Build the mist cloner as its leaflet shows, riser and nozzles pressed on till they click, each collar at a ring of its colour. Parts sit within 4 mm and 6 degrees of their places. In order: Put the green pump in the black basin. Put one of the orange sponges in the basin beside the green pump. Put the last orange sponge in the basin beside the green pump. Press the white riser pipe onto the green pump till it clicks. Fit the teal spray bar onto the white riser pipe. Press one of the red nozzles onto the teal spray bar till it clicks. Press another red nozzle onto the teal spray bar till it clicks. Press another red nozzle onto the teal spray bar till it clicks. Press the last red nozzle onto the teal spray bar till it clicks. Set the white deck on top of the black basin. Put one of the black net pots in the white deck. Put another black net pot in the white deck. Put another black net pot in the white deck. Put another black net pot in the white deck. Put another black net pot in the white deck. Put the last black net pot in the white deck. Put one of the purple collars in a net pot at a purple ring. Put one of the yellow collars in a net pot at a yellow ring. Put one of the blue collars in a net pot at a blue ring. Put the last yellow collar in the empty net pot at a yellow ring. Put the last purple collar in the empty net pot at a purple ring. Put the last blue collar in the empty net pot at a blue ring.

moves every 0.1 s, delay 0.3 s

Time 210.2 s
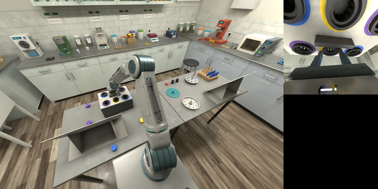C545 R427657416466585541423500436054e497553344

hold
R500496500
R500489499
R496481496499500499497
R487475490497500498507
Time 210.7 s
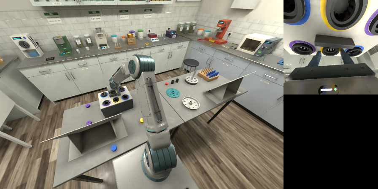C545 R427657416466585541423500436065e497553344

R476477483496499497500
R466486475495499496500e484499494
R460496470495499495500e476505496
R458503470494499494500
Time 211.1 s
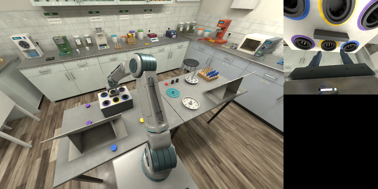C545 R423649414467586538423499436062e497550341

R458506469494499494500
R460508468493498494500
R462510466493498494500
R464513465493499494500
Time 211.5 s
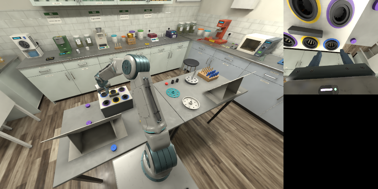C545 R407647401473591530424500434062e486553340

R467515463493499494500
R470516460493499494500
R476519459493498494500
R482523457494498494500
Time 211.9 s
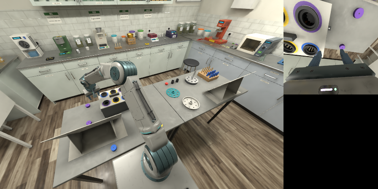C545 R391652387481596520426500433062e472560339

R490526456494499494500
R499528457494499494500e487510497
R505531462494499495500
R506534470495499496500
